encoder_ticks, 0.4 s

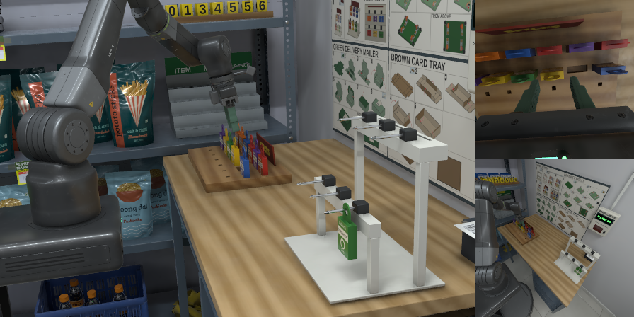R joints -50 46 74 -10 54 56, 516 391 143, 18 -1 -98, -1 -100 1, 48. Torso joints 525. Base. Camera 200 -1248 504, 19 95 -27, 98 -21 -6
1483,2572,2892,1936,2661,2680,48,525,0,0,2048

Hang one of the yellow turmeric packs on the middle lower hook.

1478,2587,2886,1936,2650,2687,48,525,0,0,2048
